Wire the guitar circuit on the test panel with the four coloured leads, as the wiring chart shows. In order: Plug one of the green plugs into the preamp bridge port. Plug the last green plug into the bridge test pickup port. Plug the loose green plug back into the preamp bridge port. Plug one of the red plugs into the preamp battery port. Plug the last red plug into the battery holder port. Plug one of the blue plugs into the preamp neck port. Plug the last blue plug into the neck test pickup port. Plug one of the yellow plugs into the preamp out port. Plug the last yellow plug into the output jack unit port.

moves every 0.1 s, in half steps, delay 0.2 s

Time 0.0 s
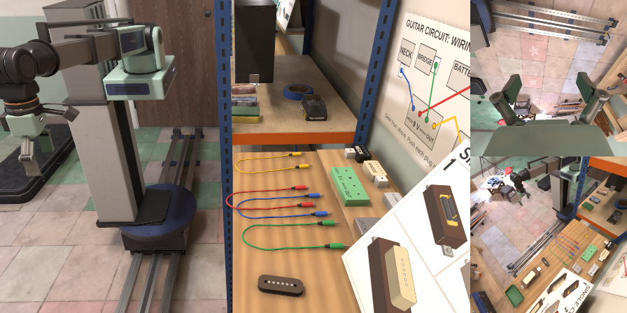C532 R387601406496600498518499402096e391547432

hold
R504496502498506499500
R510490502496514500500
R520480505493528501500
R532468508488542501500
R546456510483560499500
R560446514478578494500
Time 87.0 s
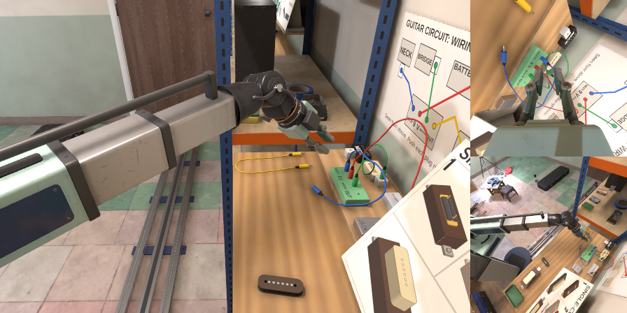C532 R554595414566570527549432554021e497558384

R502492482590576583500
R502496482584578586500
R500502480577580590500
R500506480573582594500
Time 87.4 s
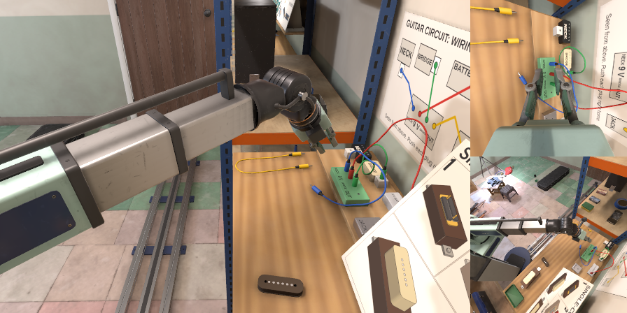C532 R554594411550575543585449491021e504554373

R500508480566584598500
R503510480559584602500
R502510479550584608500
R502512479543586612500
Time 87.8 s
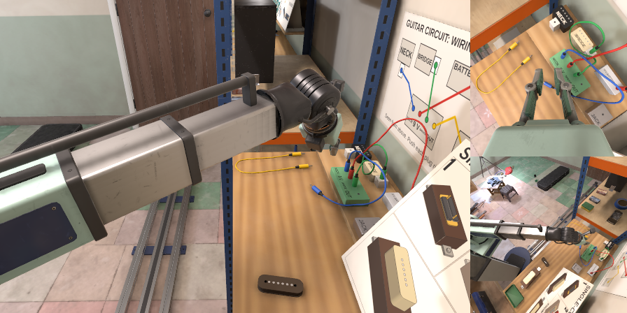C532 R554595408533577555581508441021e513553365

R502516479533586613500
R500522480525586616523
R502530479515584617500
R502538479505584619500
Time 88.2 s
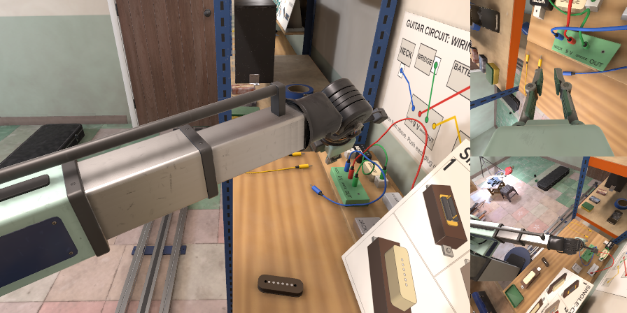C532 R554597405513577563525558423021e523555358

R500546477495584620500
R500550477486582617500
R500548480479576607500
R502542482475568595500
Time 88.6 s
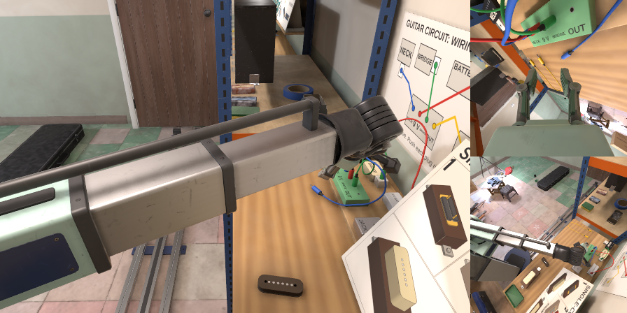C532 R554603401492576564451553431044e535560355

R500534486477552573500
R500524489483536551500
R501514493488522531500
hold
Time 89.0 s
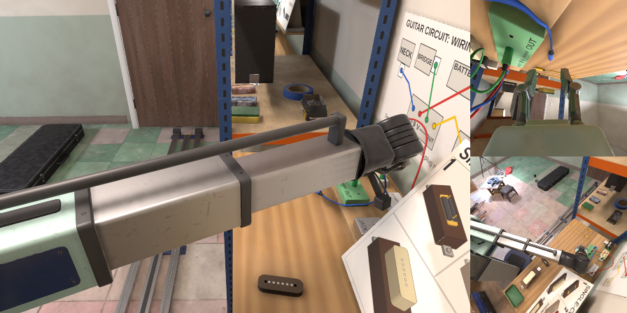C532 R554610399476576561413511452044e545567354

hold
hold
hold
hold
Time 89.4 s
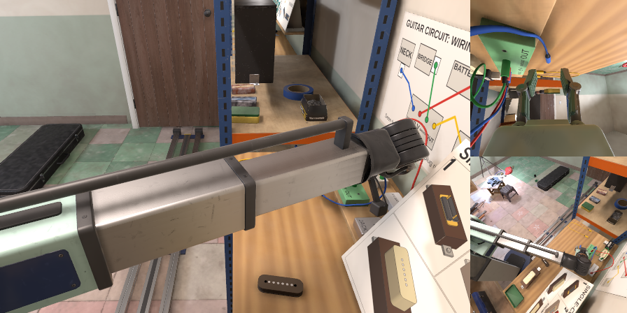C532 R555611398473575560409500458044e547568354

R496506507501500501474
R493514513
R488524525506500503500
R486532531506498503500
R487534530506498503500
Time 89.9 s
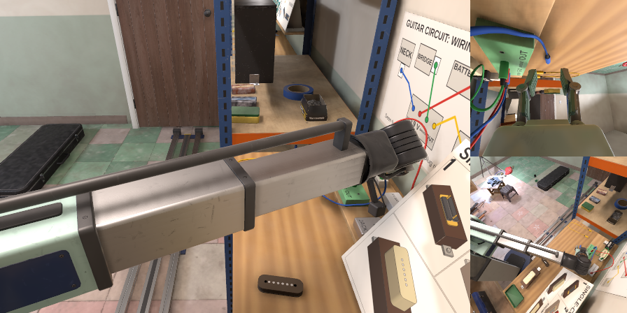C532 R554612399472575560409500458038e547569354

R490534521504498501500
R494528511
R497522506
R500518503
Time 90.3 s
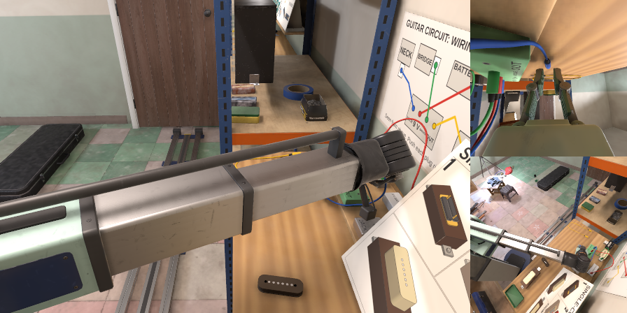C532 R552618403470573562410500457018e546575357

R501516501
R500512500
R500508500
hold
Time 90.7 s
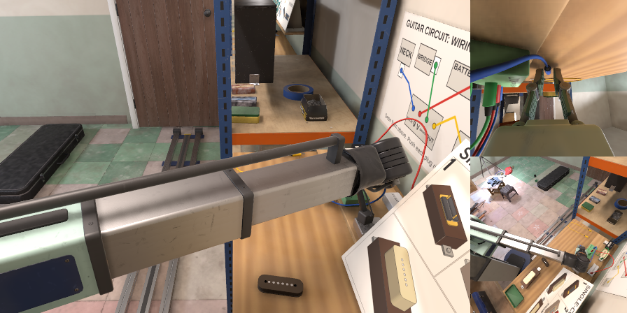C532 R552621404470572562410500457018e546578358

R500502500500500500482
hold
hold
hold
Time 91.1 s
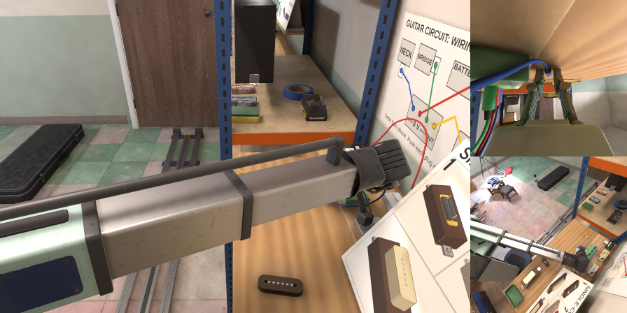C532 R552621404470572562410500457016e546579358

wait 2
R500490500503500497500
R500478500504500493500
R503458503507498482500
R504444510512496469500
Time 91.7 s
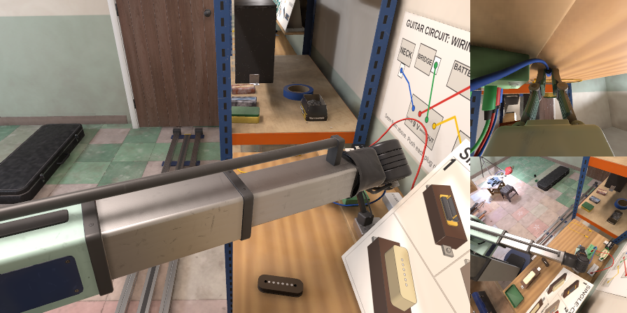C532 R552621404471572563410501457011e546579358

R513432524515494446500
R518428538516490425500
R526432558509488404500
R533440574498484387500
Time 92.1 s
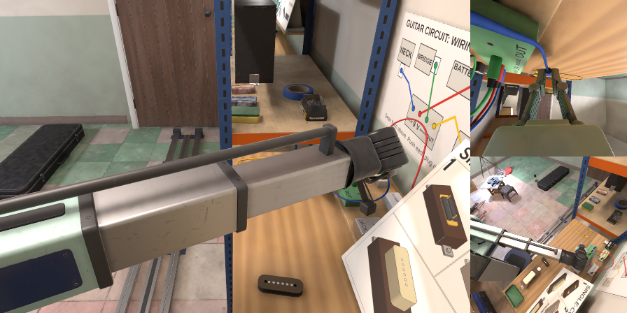C532 R553614405480573566412516456011e541572357

R540450584480482377500
R546456589460482374500
R552466589439482381500
R556474591422482392500
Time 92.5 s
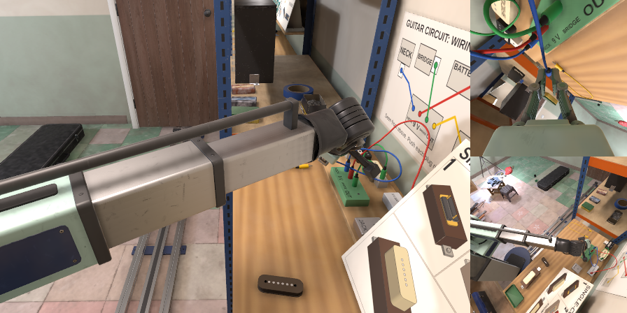C532 R558604415516573566438560449011e527563365

R560482590405480409500
R562488588393482426500
R560500578396486445500
R556512565406492464500
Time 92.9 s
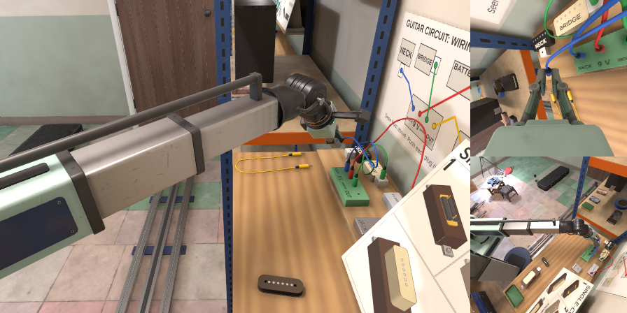C532 R566600429555572542483558420011e516560390

R546524547428496478500
R537532531451498490500
R525532517
R516526507487500498500
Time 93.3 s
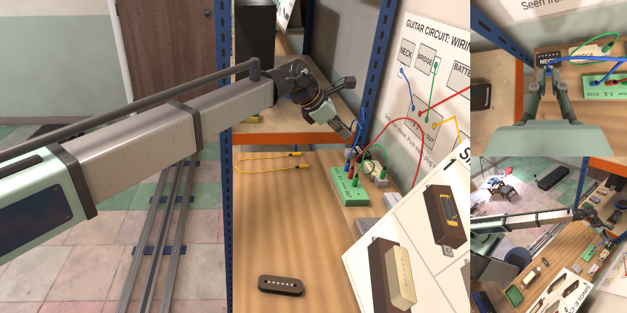C532 R575602440571570508499512401011e517562418

R508516503
hold
hold
hold
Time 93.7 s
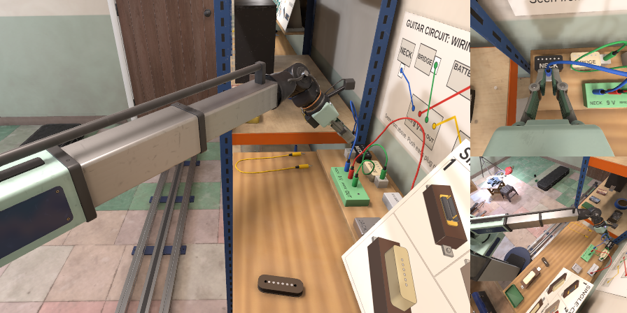C532 R578606442572569500499501400011e520567424

hold
R500508500
R500514500
R500518500
R500516500
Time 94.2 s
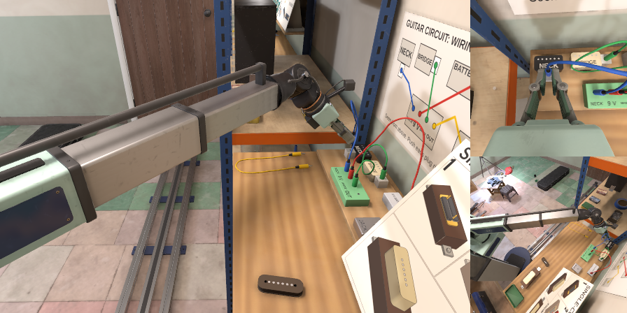C532 R579607442572569500499500400011e520567424

R500514500
R500512500
hold
hold
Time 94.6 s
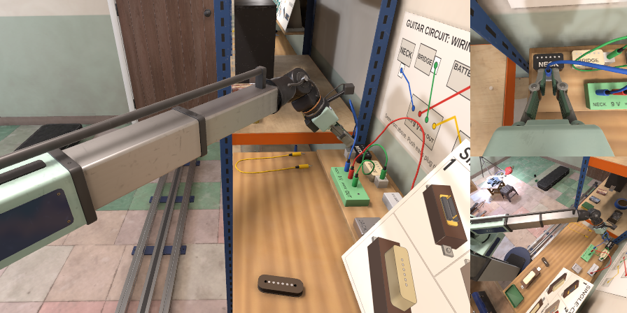C532 R579609442572569500499500400011e520570424

hold
R500504500
R500508500
R500514500
R500518500
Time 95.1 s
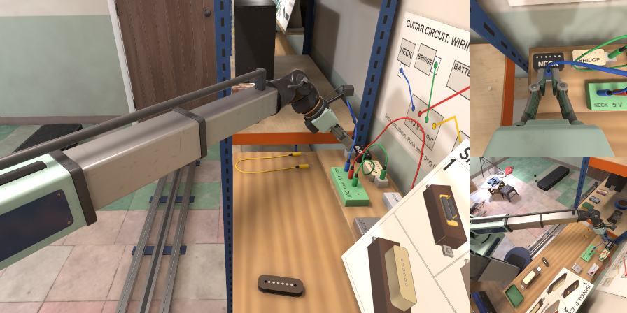C532 R579610442573569500499500400011e520570424

R500520500
R500524500
R500526500
hold
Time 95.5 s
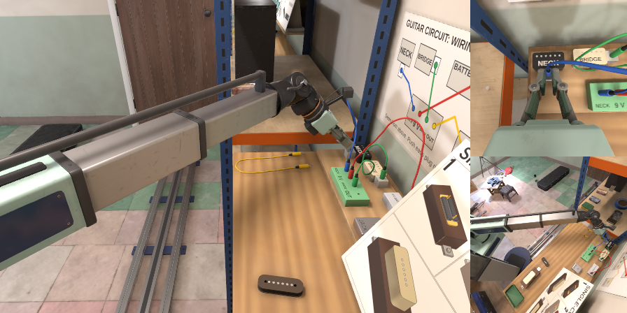C532 R579611442573568500499501400011e520572424

hold
R500512500499500504500
R500506500
R500502500
R500500500
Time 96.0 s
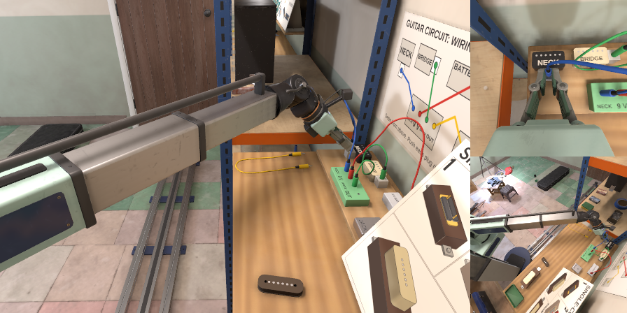C532 R579612442574568500500501400011e520573424

R500498500
hold
hold
R500496500
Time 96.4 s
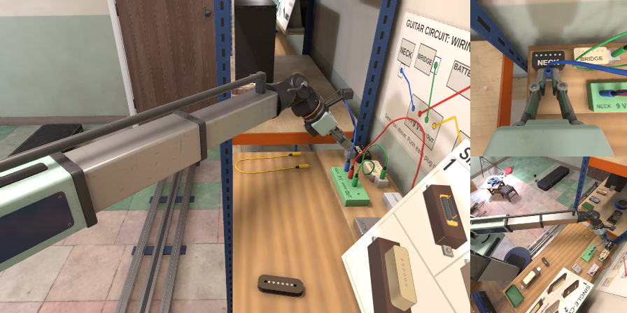C532 R579612442573569500500500400011e520572424

R500494500
hold
hold
R497496500501500499514
R497496500501500499510
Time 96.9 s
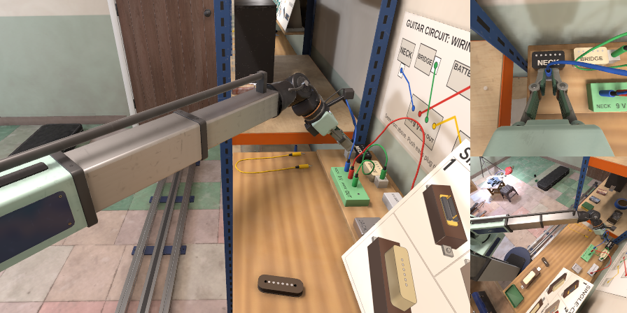C532 R579612442572570500500500400011e521572424

R492490500
R483484500
R467478498
R449468500
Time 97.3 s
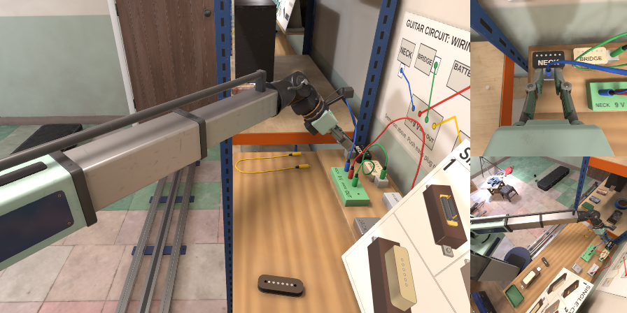C532 R578611442572569500500500400021e520571424

R421460499
R398460499500500500497
R381466499499498501507
R377476495
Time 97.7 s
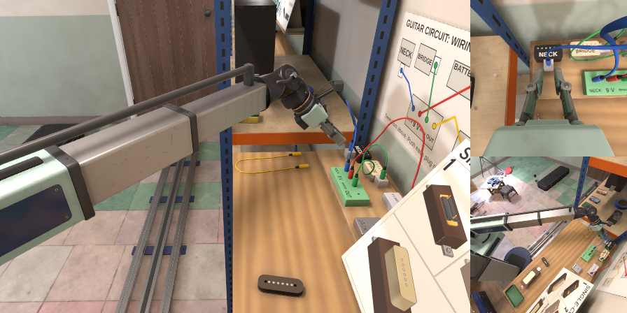C532 R570606442572569500500501400021e514567424

R388494489499494504500
R411514481500492508500
R441538471498486513500
R468554464498484516500
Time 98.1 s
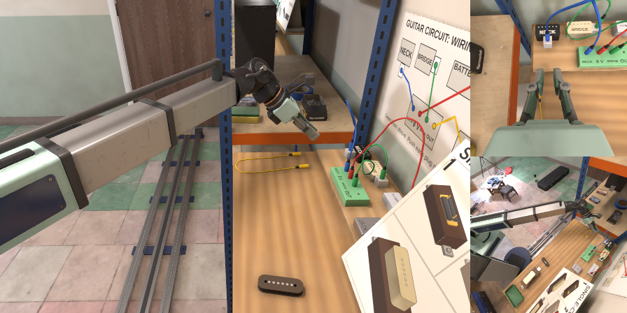C532 R551603441571570501502500400018e496563422

R486562463498482516500
R496558465498484516500
R499546473498486513500
R500534480499490510500
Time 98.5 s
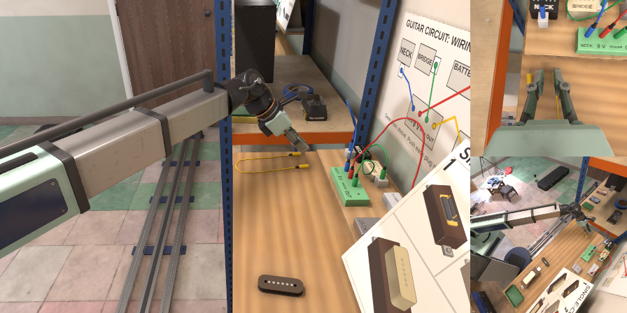C532 R545611436566575506510500401018e492567414

R502520487500494506500
hold
R500504497
hold
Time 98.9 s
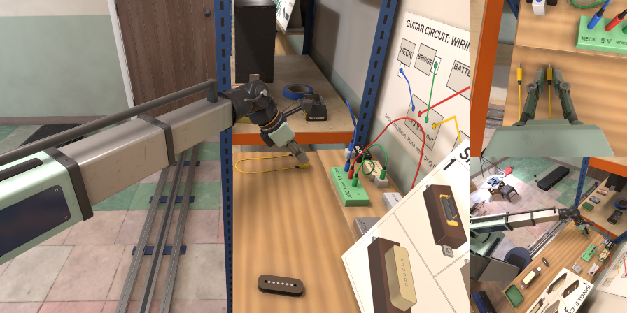C532 R545616433561578509515500401018e494571409

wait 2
R500502500
R500508500500502500500
R500512500
R500512500
R500512500500502500500
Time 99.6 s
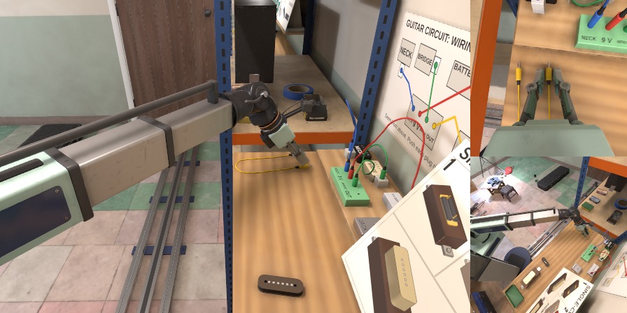C532 R545617433561579510515500401018e494571408

R500514500
R500516500
R500516500
R500514500
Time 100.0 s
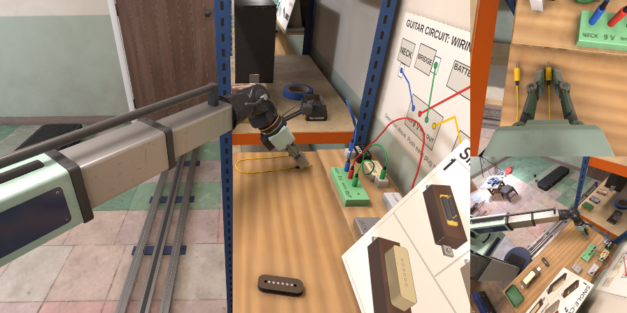C532 R545619433561579509514500401018e494573409

R500510500
R500506500
hold
R500502500500500500482
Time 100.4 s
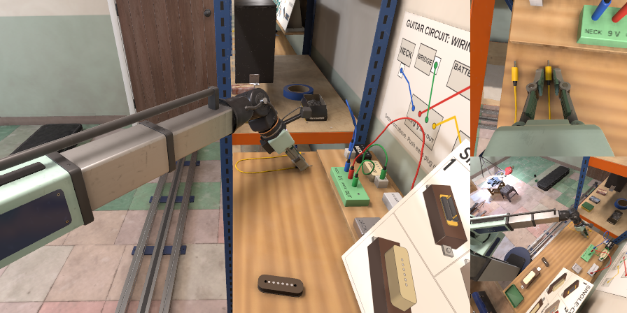C532 R545621433561579509514500401018e494575409

hold
hold
hold
hold
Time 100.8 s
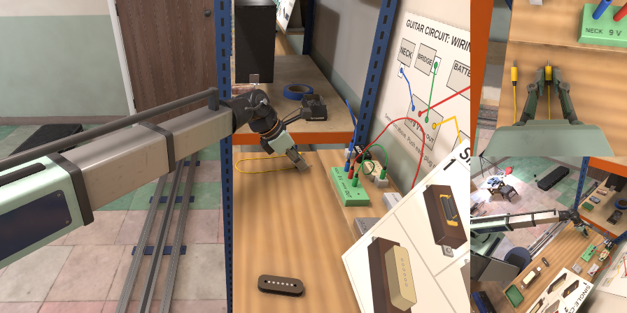C532 R545621433561579509514500401011e494575409

hold
R500488500497496500500
R501476499492490497500
R501456496480476494500
R504442490469462491500
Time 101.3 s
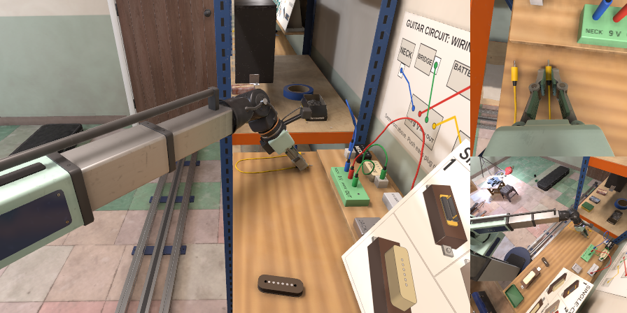C532 R545621433561579509515499401010e494575409

R507432479452444488500
R513430465436428484500
R517438449422412481500
R522450439410400479500
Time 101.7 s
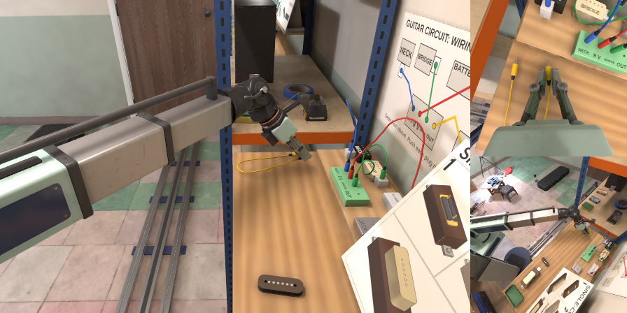C532 R546611431563577508536480409010e494569408

R525458431400394478500
R529464427394392478500
R530470425391392478500
R535476424390394479500
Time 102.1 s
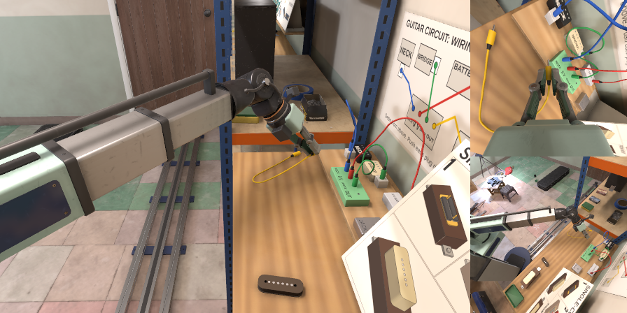C532 R550603421567574506569440459010e494563400

R537482424387396479500
R542488425386398481500
R546494424384402482500
R546500427384406485500
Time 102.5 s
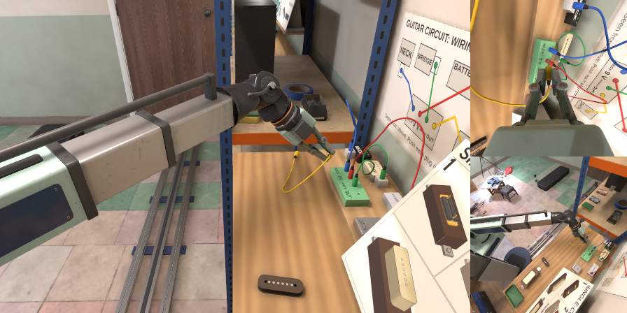C532 R555600409573569504562432540010e495561391

R546508432393414485500
R544518442405426489500
R539528456428446492500
R533534471449462494500
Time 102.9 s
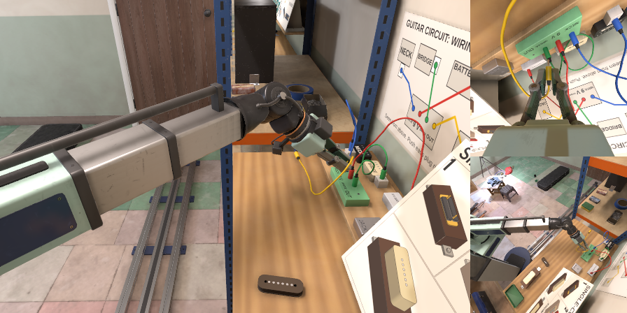C532 R562600398577564501522472593010e499563382

R523532483
R517526492
R509518497494496500500
R504510499
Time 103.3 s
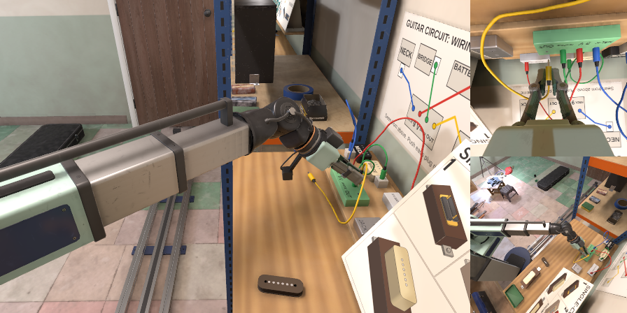C532 R567605393579562500501498600011e503569377

hold
hold
hold
R501506501
R501512501
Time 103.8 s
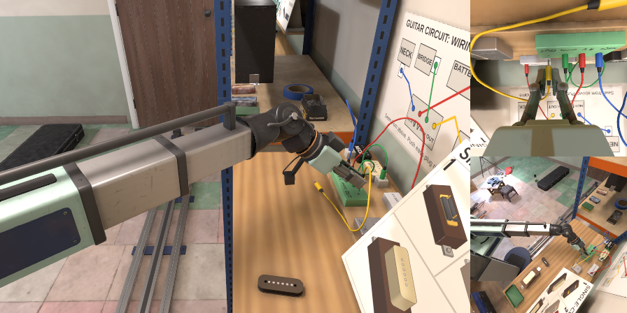C532 R568606393579562500500500600011e504571377

R500514500
R500514500
R500514500
R500514500
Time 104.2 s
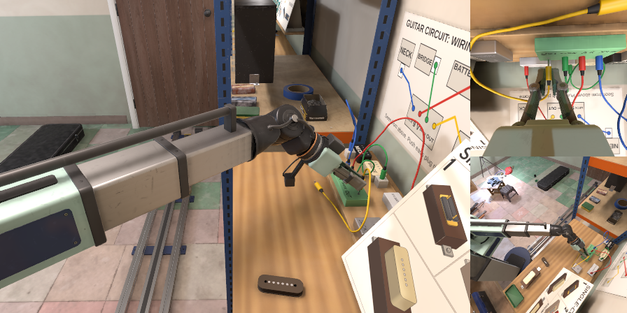C532 R568608393579562500500500600011e504572377

hold
hold
hold
hold
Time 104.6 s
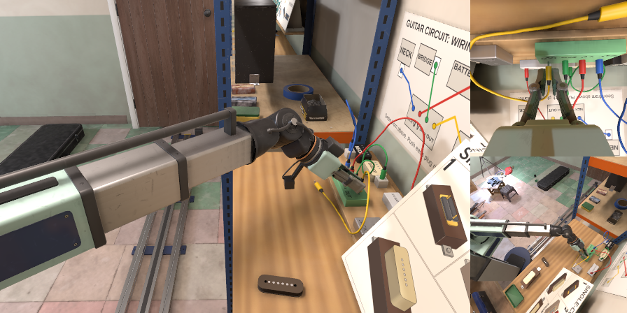C532 R568610393579562500500500600011e504574377

R500508500
R500514500
R500518500
R500518500
R500522500
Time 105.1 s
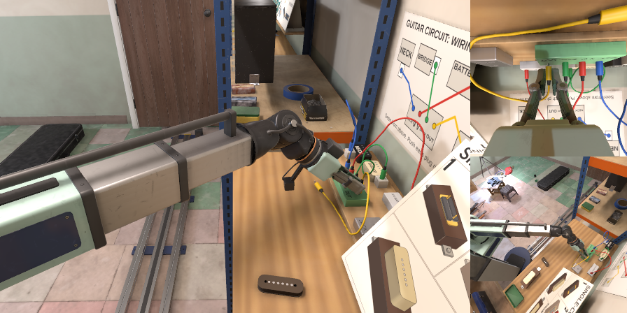C532 R568611393579561500500500600011e504574377

R500524500
hold
hold
R501512499
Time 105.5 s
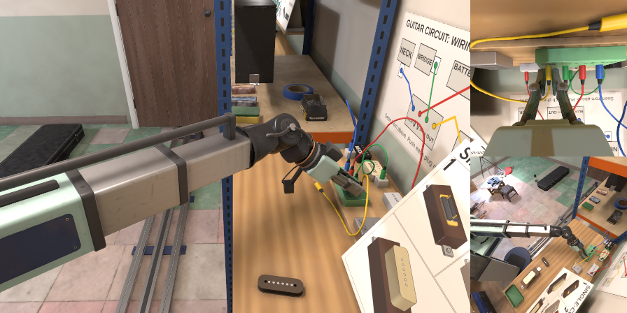C532 R568612393580560500500500600010e504576377

R501506499
R501502499
R501500499
hold
hold
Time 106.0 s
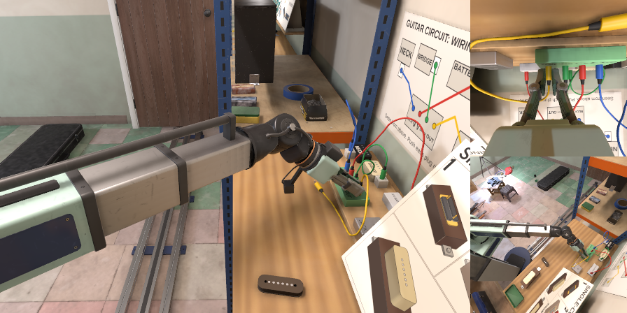C532 R568612393579561500500500600011e504576377

R500496500
R500494500
hold
hold
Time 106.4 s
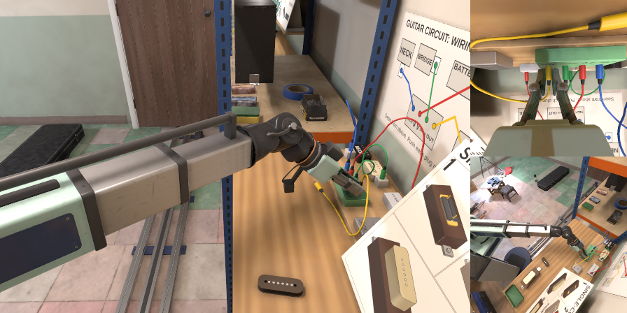C532 R568612393579562500500500600011e504576377

R500496500500500497514
R499496499500500497510
R493492499
R483488500
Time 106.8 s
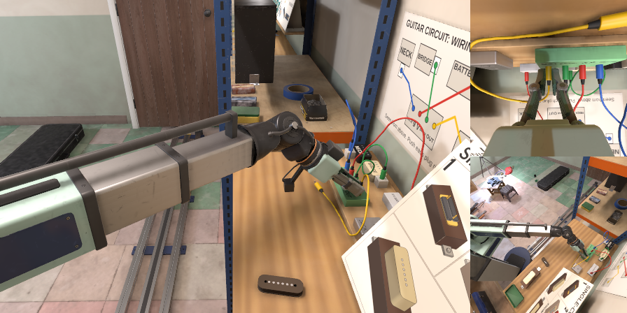C532 R568612393578562500500500600011e504575377

R470476501506502500500
R456462501513506502500
R445448501528512503500
R439438501548522506500
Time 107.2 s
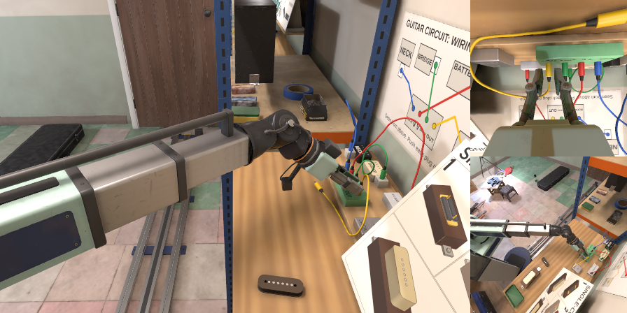C532 R566610393579561500500499600021e502574377

R445438504573534512500
R455446505595544522500
R473460507610556532500
R487474507616564543500
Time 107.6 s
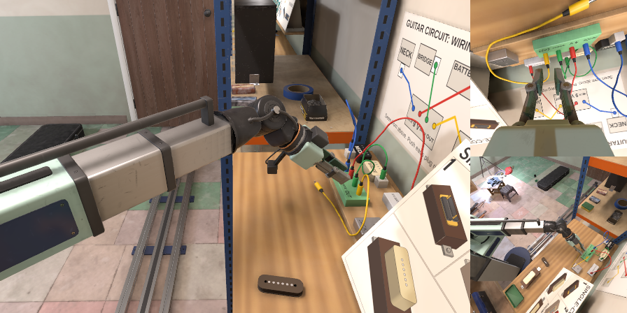C532 R557601393577563506511477597021e494565373

R496482510616570552500
R500488511613572560500
R501488510606576567500
R503490511600580573500
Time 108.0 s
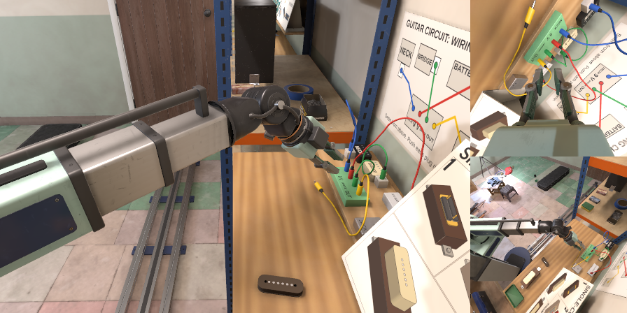C532 R554596394569569523547434558021e495558366

R501494510594584579500
R501498510590586583500
R503502509586588584500
R503506509580588587500
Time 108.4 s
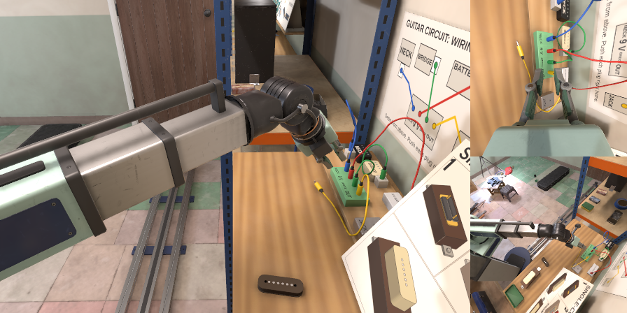C532 R554594396554575538583445491021e502554361

R503508509574590593500
R501510510569590598500
R503510509561590602500
R501512510554590606500
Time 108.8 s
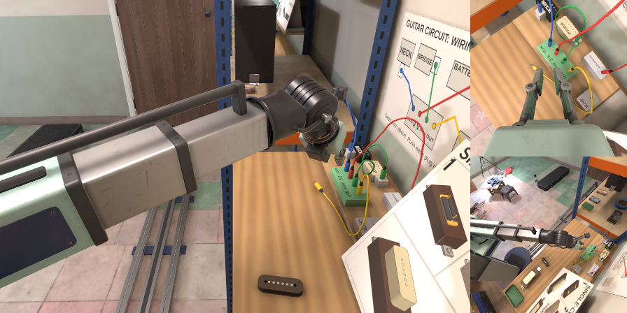C532 R554595397539577550577502436021e510554356

R503518509547590608500
R503524509540588612523
R501532510534586615500
R503538509530586619500
